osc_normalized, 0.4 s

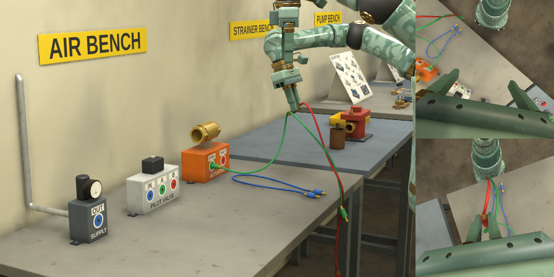R 428 -355 1114, -30 17 -94, 52 86 -1, 14. L 482 -4 1304, 0 0 -100, 0 100 0, 110. Base. Camera 584 1553 1434, 6 -97 -22, -100 -6 -1

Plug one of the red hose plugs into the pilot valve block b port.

[-0.003, 0.004, 0.007, 0.000, 0.000, 0.000, 1.00, 0.000, 0.000, 0.000, 0.000, 0.000, 0.000, -1.00, 0.000, 0.000, 0.000]
